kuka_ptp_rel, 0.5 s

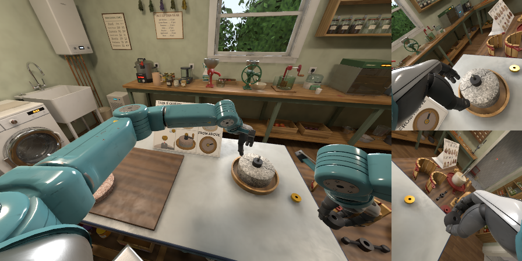R joints 114 25 -114 111 80 -101 146, 459 -178 178, 0 0 -100, 43 -90 0, 33, tips 15 22 124, 24 70 125, 6 71 125. L joints 90 33 -85 91 -119 59 -122, 598 91 190, 0 -22 -98, -99 16 -4, 57, tips 15 -11 125, 24 -83 126, 6 -83 125. Torso joints 347. Base. Head 32 34. Camera 130 47 562, 70 44 -56, 53 -85 0

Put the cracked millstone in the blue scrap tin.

R: GRIP(18.3)
L: PTP_REL {A1 2.71, A2 -16.44, A3 -2.92, A4 -20.63, A5 4.17, A6 1.34, A7 -16.69}
L: GRIP(57.7)
